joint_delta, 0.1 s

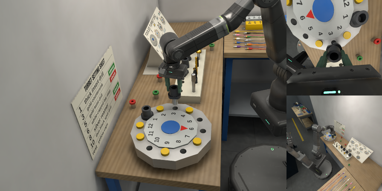R joints -3 34 75 0 71 127, 586 -39 176, 0 -1 -100, 83 -56 0, 41. Torso joints 454. Base. Camera 781 919 895, -5 -80 -60, -98 16 -13

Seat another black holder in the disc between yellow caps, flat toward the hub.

R494506502505491519485 B500500500
